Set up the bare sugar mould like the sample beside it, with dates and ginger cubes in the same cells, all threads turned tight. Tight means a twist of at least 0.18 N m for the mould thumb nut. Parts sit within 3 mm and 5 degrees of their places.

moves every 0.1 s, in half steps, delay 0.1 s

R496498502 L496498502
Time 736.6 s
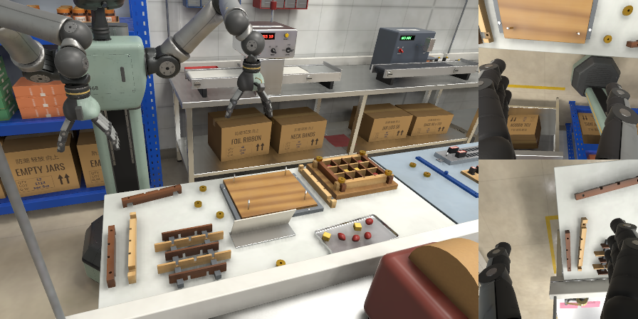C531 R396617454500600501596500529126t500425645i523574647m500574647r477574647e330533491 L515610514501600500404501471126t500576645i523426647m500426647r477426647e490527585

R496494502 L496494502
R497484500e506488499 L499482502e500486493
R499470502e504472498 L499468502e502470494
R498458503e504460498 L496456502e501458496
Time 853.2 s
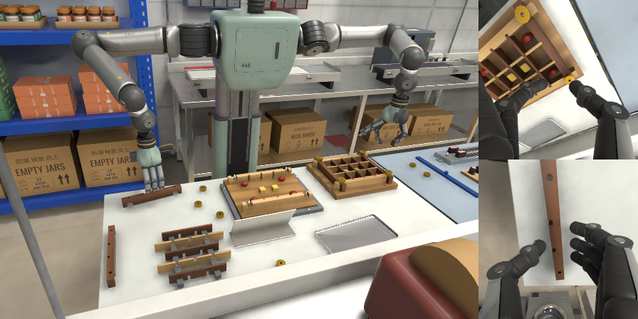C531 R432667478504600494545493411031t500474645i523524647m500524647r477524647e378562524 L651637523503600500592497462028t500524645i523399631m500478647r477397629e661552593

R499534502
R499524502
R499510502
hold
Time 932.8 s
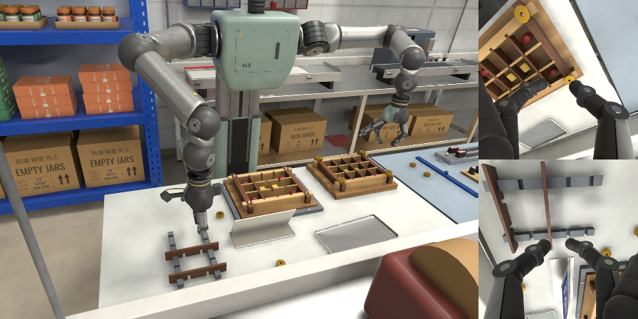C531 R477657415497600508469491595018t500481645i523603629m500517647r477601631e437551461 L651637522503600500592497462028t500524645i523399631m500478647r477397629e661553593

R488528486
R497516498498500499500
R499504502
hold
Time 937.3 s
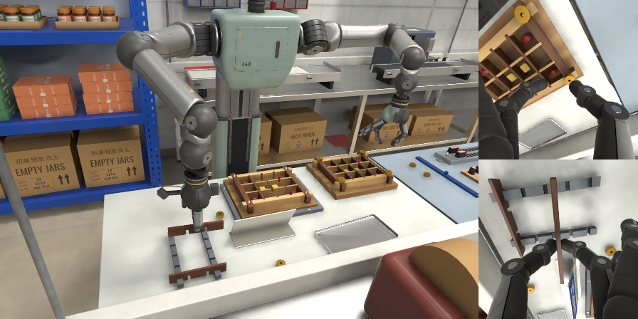C531 R478652417497600507478492597000t500491645i523584643m500509646r477585642e436550462 L651637523503600500592497462028t500524645i523399631m500478647r477397629e661552593

R560458571502546501500e502470504
R568478579502550501500e510480500
R570488581502548501500e515494496
R570496581500550500500e525494493
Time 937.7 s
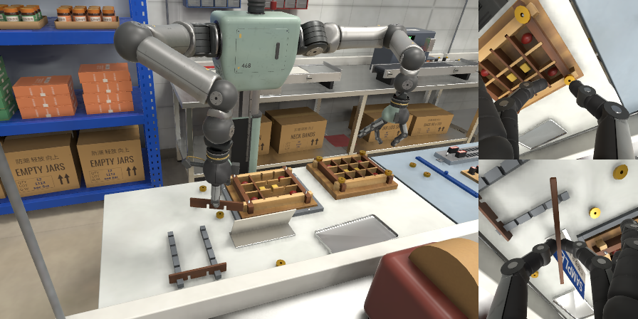C531 R492644432499600508512492599000t500491645i523584643m500509646r477585642e435545463 L652637523503600500592497462028t500524645i523399631m500478647r477397629e661553593

R570500581500550500500e530492492
R567500581503550500500
R569500582503550500500
R568500579502548501500
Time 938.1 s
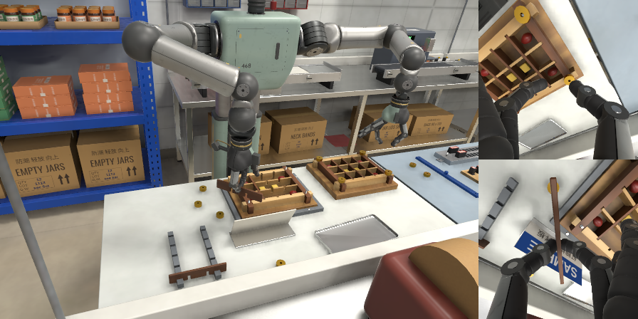C531 R508644449501600508548492587000t500491645i523584643m500509646r477585642e441544461 L652637523503600500592497462028t500524645i523399631m500478647r477397629e661553593

R568500579500550500500e557500490
R568500579501550498500e562488493
R569498582503550500500
R567502581503548500500
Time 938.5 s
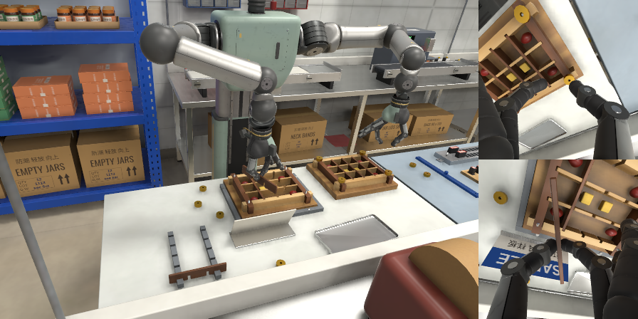C531 R524644467503600508577492564000t500491645i523584643m500509646r477585642e452544459 L652638523503600500592497462028t500524645i523399631m500478647r477397629e661553593

R567506578501548498500
R565518577500542500500
R560530571502532501500e584528504
R548542557503518500500
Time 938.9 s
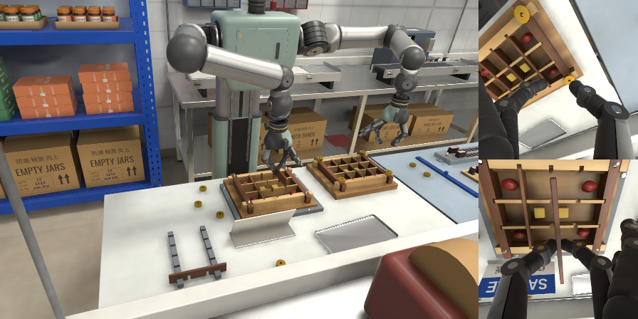C531 R540648484505600507593493536000t500491645i523584643m500509646r477586642e468549458 L651637523503600500592497462028t500524645i523399631m500478647r477397629e661553593

R530548537501508498500
R513546519
R501534506
R497518500
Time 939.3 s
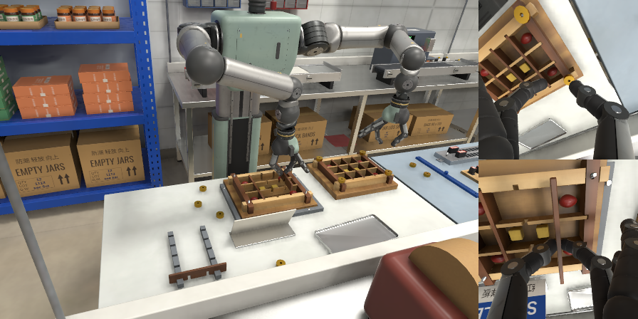C531 R546657490506600507595492529000t500491645i523584643m500509646r477586642e480557459 L652637523503600500592497462028t500524645i523399631m500478647r477397629e661553593

hold
hold
R498498503498500499500
R496500502492498497500
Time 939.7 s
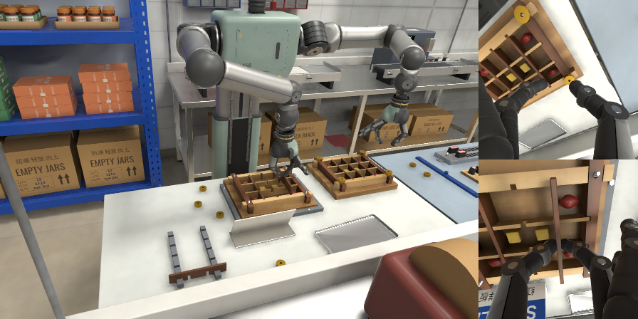C531 R546659490506600507595492530000t500491645i523584643m500509646r477586642e480559459 L652637523503600500592497462028t500524645i523399631m500478647r477397629e661553593

R497502500487498498500
R497502500490500497500
R497502500494500498500
R496502502
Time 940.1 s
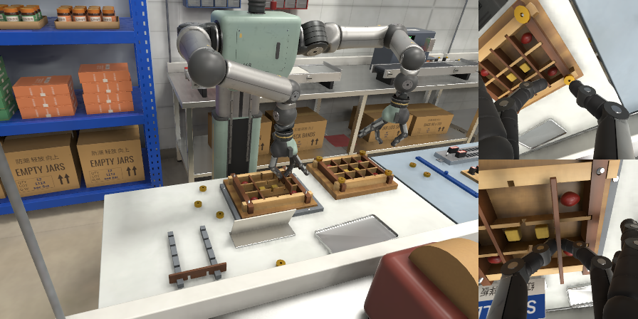C531 R546660490508600500595493531000t500491645i523584643m500509646r477586642e481558459 L652637523503600500592497462028t500524645i523399631m500478647r477397629e661553593

R496502502
R497502500
R502502501
R500504503
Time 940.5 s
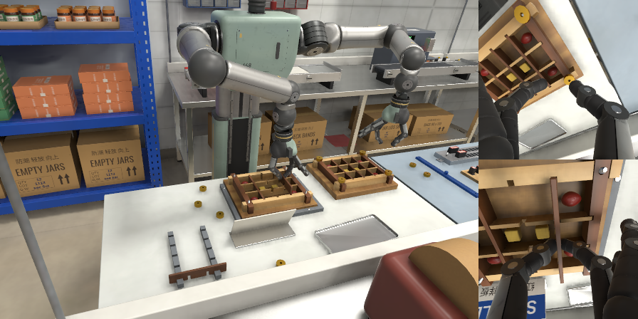C531 R546660490508600500595493531000t500491645i523584643m500509646r477586642e481559459 L652637523503600500592497462028t500524645i523399631m500478647r477397629e661553593

R496504502
R494504498
R494504498503500500500
R499504502504500501500
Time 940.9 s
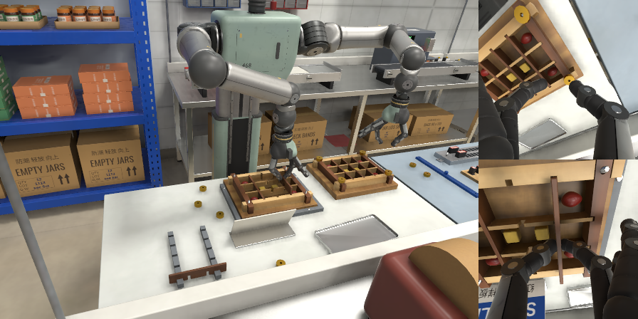C531 R546661490508600500595493531000t500491645i523584643m500509646r477586642e481560459 L652637523503600500592497462028t500524645i523399631m500478647r477397629e661553593

R500506503504500501500
R499508502504500501500
R497508500
R496508499502500501500
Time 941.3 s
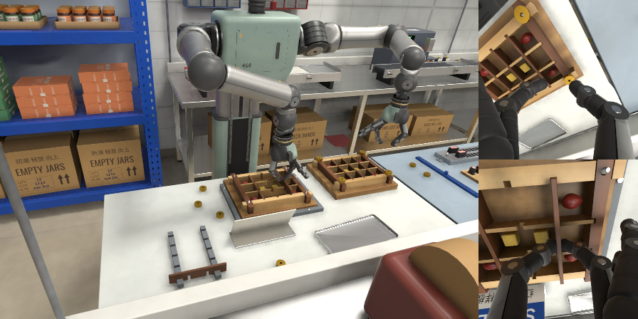C531 R546663490507600503595492531000t500491645i523584643m500509646r477586642e481561459 L652637523503600500592497462028t500524645i523399631m500478647r477397629e661553593

R496508499
R497506500
R500504500
R499504502
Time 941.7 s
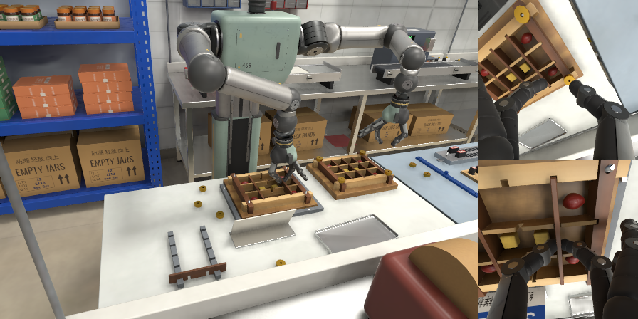C531 R546665490506600504595493531000t500491645i523584643m500509646r477586642e481562459 L652637523503600500592497462028t500524645i523399631m500478647r477397629e661553593

R498502503
R498504503
R498504503
R497502500
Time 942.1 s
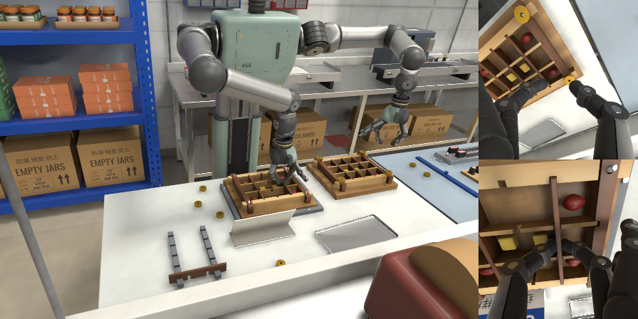C531 R546666490506600504595493531000t500491645i523584643m500509646r477586642e481563459 L652637523503600500592497462028t500524645i523399631m500478647r477397629e661553593

R497500500
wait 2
Rt500506497m500490496r500501499
Rt500499500m500499500r500501500
Rm500501500
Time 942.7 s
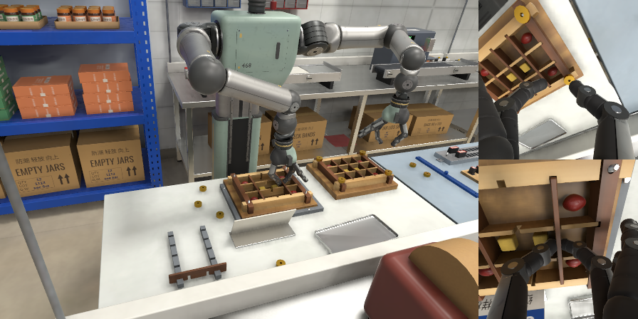C531 R546666490506600504595493531001t500491645i523584643m500509646r477586642e481563459 L652637523503600500592497462028t500524645i523399631m500478647r477397629e661553593

Rr500501499
Rt500499500m500501500
Ri500501499
Rt500495499m500504499r500499501
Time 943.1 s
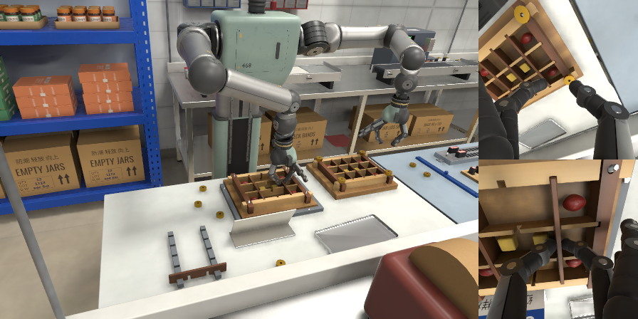C531 R546666490506600504595493531005t500489645i523584643m500511647r477586642e481563459 L652637523503600500592497462028t500524645i523399631m500478647r477397629e661553593

Rm500503499
Rt500497500i500505497r500504497
Ri500511493r500508494
R497488500i500513491r500513490
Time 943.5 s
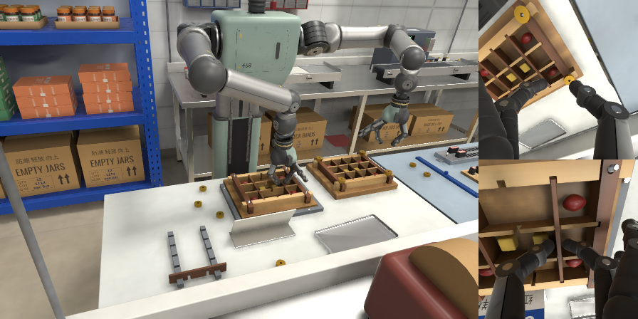C531 R546666490506600504595493531011t500485645i523585642m500514646r477586642e481563459 L652637523503600500592497462028t500524645i523399631m500478647r477397629e661553593

R497468500i500512491r500513490
R491448491500498500500t500496500i500508493m500503501r500510493e486460495 Le501498496
R480436476500492500500i500505496r500505496e470448493 Le501498496
R464438451500482500500r500504497e447448491
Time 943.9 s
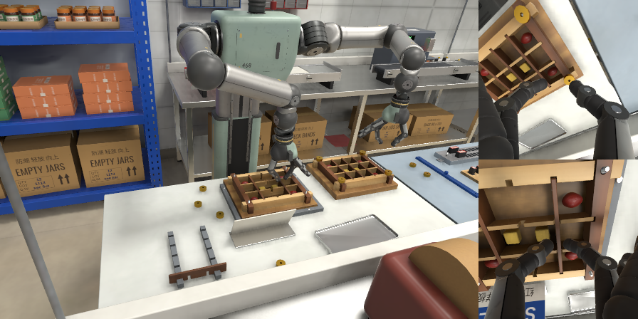C531 R546660489506600504595493531013t500484645i523599632m500515646r477595636e480559459 L652637522503600500592497462028t500524645i523399631m500478647r477397629e661553593

R447452427500468500500i500502499r500506495e429454493
R436468411500456500500m500501500
R433482402500450500500
R431492398500448500500
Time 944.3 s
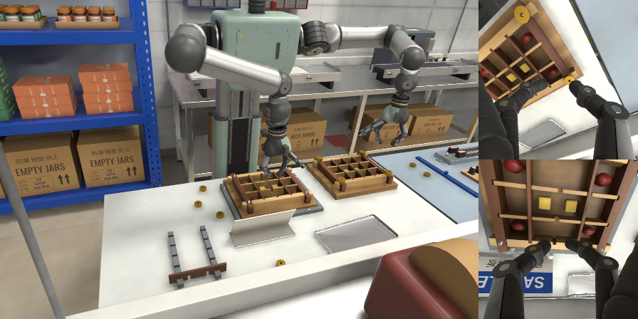C531 R535650474506600505585492552018t500481645i523602630m500517647r477601631e465549458 L651637523503600500592497462028t500524645i523399631m500478647r477397629e661553593

R431496398500446500500
R430498399498444499500i500502498e458480507
R430498399498446499500e468478506
R428498398499444502500e484480505
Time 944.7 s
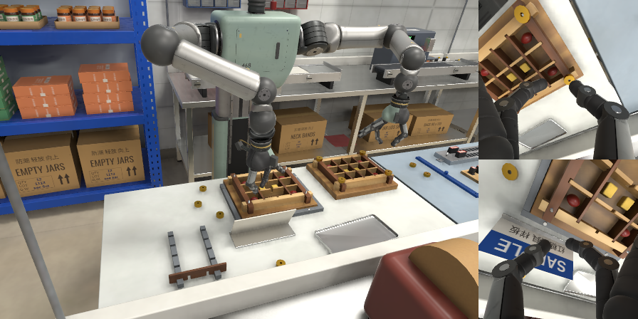C531 R520649452504600507558492581019t500481645i523601631m500517647r477602629e452544459 L652637522503600500592497462028t500524645i523399631m500478647r477397629e661553593

R430500399499446502500
R431498398498446499500
R431498398498444499500e507506497
R430500399499444502500e516516495
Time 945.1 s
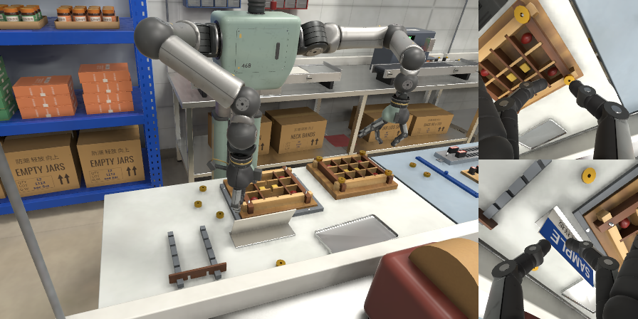C531 R505649429501600509520491598019t500481645i523601631m500517647r477602629e449541460 L652637523503600500592497462028t500524645i523399631m500478647r477397629e661553593

R430502399499446502500e527522493
R433508402500452500500e539534491
R435520409500462500500e554548490
R448532425497474500500e557558492
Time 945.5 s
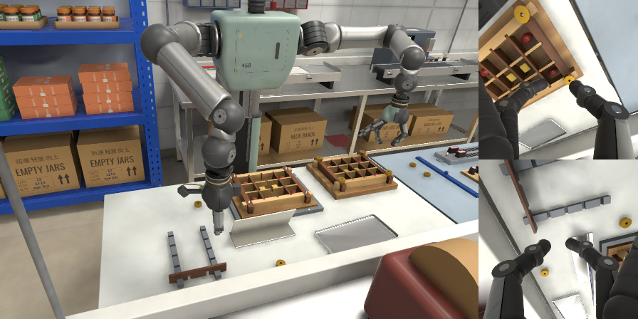C531 R489650407498600509481491598019t500481645i523601631m500517647r477602629e454546458 L651637523503600500592497462028t500524645i523399631m500478647r477397629e661553593

R463542446497486500500e560570496
R475546470
R487540488
R497522498
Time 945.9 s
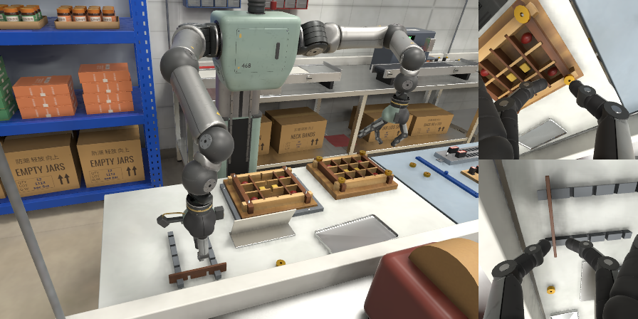C531 R481659394497600509469491595019t500481645i523601631m500517647r477602629e465559457 L652638523503600500592497462028t500524645i523399631m500478647r477397629e661554593

hold
hold
hold
hold
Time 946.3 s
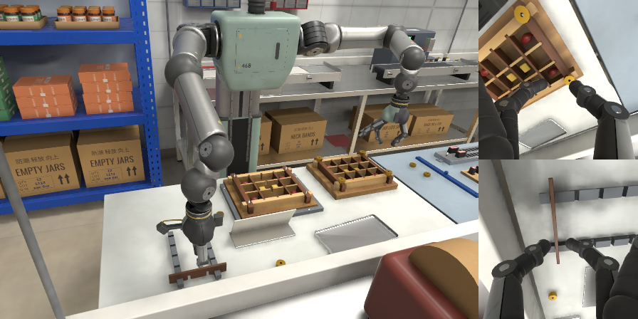C531 R481662394497600508469491595019t500481645i523601631m500517647r477602629e466562457 L652637523503600500592497462028t500524645i523399631m500478647r477397629e661553593

hold
R495500504
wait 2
R496498505
hold
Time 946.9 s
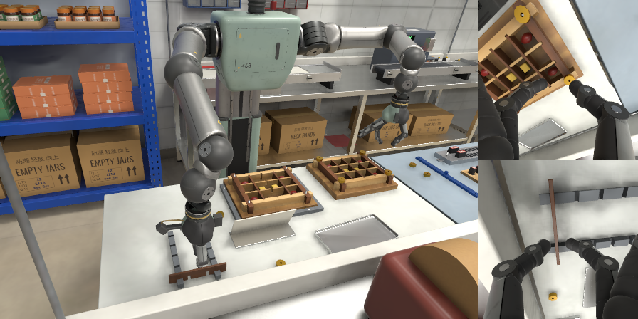C531 R480662394497600508469491595019t500481645i523601631m500517647r477602629e466562457 L652637523503600500592497462028t500524645i523399631m500478647r477397629e661553593

R498500503
R499514502
R499528502
R499538502
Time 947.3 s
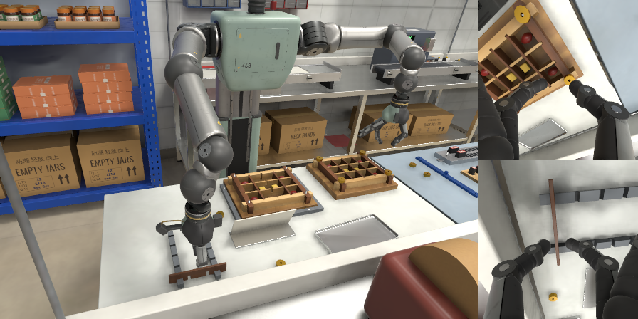C531 R480663394497600508470491595019t500481645i523601631m500517647r477602629e467563457 L651637523503600500592497462028t500524645i523399631m500478647r477397629e661553593

R499538502498502499500
R498532503
R498522503
hold
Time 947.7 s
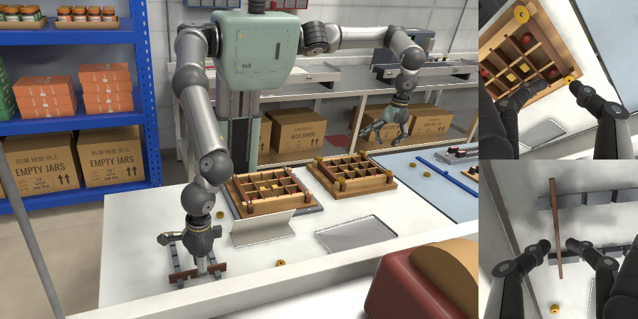C531 R480672393497600508470492595019t500481645i523601631m500517647r477602629e471570458 L652637522503600500592497462028t500524645i523399631m500478647r477397629e661553593

R498502506
hold
Rt500502500i500502498m500497500
Rt500505500m500494500
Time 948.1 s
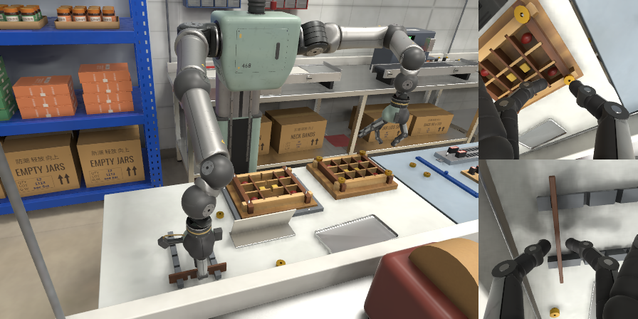C531 R481673393497600508470492595019t500481645i523601631m500517647r477602629e471572459 L652637523503600500592497462028t500524645i523399631m500478647r477397629e661553593

Rt500505500
Rt500505500m500494500
Rt500505500m500494500
Rt500505500m500494500
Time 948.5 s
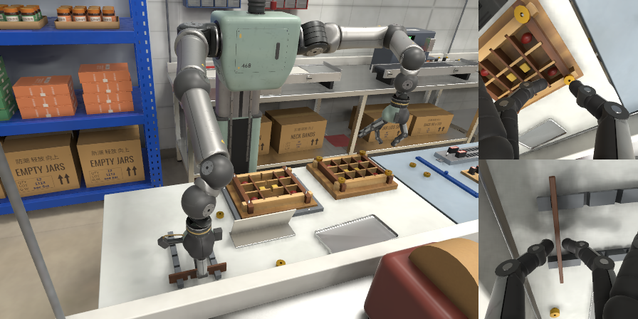C531 R480673393497600508470492595009t500485645i523600631m500512647r477602629e471572459 L652637523503600500592497462028t500524645i523399631m500478647r477397629e661553593

Rt500505500m500494500
Rt500502499i500502498m500495498
Rt500506497i500500499m500488494r500498502
Rt500511494i500497503m500481489r500495504
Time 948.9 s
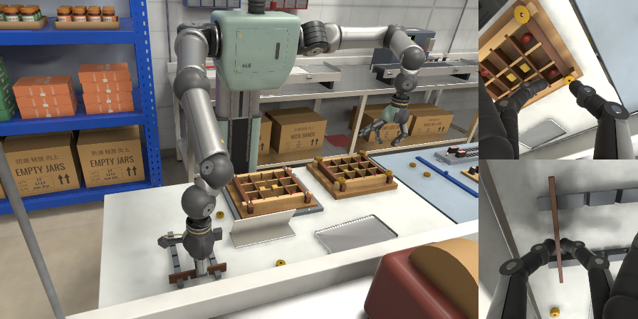C531 R480673393497600508470492595003t500488646i523600631m500509648r477602629e471571459 L652637523503600500592497462028t500524645i523399631m500478647r477397629e661553593

Rt500513494i500494505m500481489r500492506
Rt500513494i500494505m500480490r500493505
Ri500494504r500494505
Ri500495503r500493504
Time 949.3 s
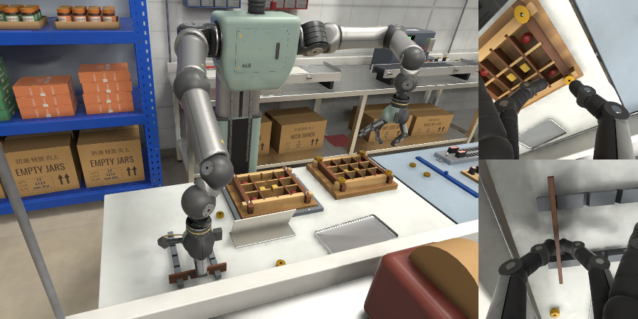C531 R480673393497600508470492595000t500489645i523595636m500507647r477595635e471572459 L652637523503600500592497462028t500524645i523399631m500478647r477397629e661553593

Ri500496503r500493504
R498494503i500494504r500493504
R498476503r500493504
R496454505i500499501r500493504
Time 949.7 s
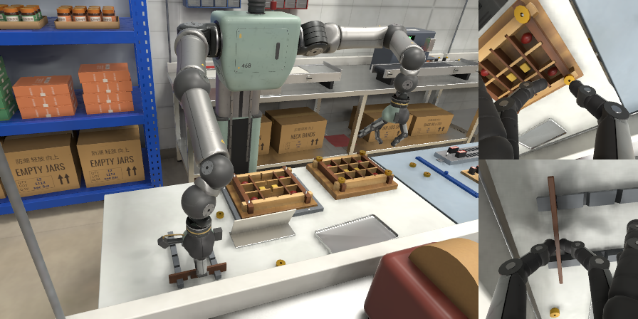C531 R480673393497600508470492595000t500489645i523589640m500507647r477587640e471571459 L652637523503600500592497462028t500524645i523399631m500478647r477397629e661553593

R499430509500502500500i500500499r500493503
R503416520500506500500
R515414538503516500500
R525420558503528500500i500495502r500499501
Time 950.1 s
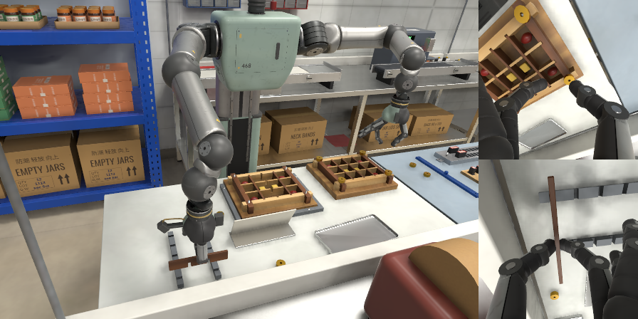C531 R481659395497600507472492596000t500489645i523585642m500507647r477579644e463559457 L652637522503600500592497462028t500524645i523399631m500478647r477397629e661553593

R538440574502538501500i500493504
R545458587500544500500e443460510
R549478592500548500500e459472509
R551490596503550500500e473482507
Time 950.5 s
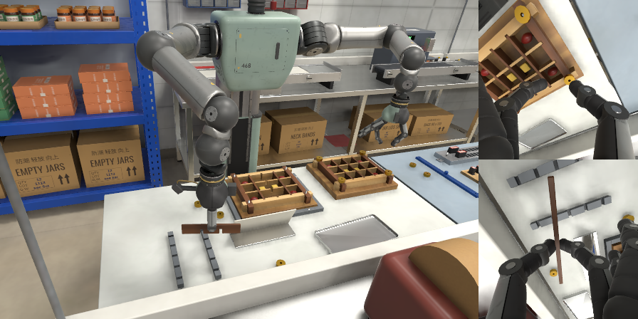C531 R490646409499600508499492600000t500489645i523580644m500507647r477578645e448547459 L651637523503600500592497462028t500524645i523399631m500478647r477397629e661554593

R553498598503550500500e482494504
R551500594503548500500
R551502594503548500500
R551500596501550498500e500498500
